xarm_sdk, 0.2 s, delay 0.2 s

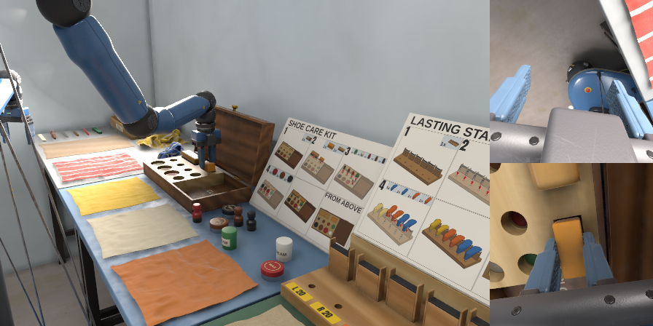R 577 -373 73, 0 -1 -100, 68 -73 0, 29. L 519 339 138, 0 0 -100, 0 -100 0, 94. Base. Camera -808 -805 548, 93 20 -31, 21 -98 0
right.set_servo_cartesian([577.2, -372.8, 72.7, 179.7, 0.3, 43.2])
right.set_gripper_position(263)
left.set_servo_cartesian([518.5, 339.3, 138.4, 180.0, 0.0, 0.0])
left.set_gripper_position(850)
base.move(0.0, 0.0, 0.0)

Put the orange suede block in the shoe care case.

right.set_servo_cartesian([576.2, -373.4, 69.2, 179.7, 0.3, 43.2])
right.set_gripper_position(239)
left.set_servo_cartesian([518.5, 339.2, 138.4, 180.0, 0.0, 0.0])
base.move(-0.1, -0.1, 0.0)
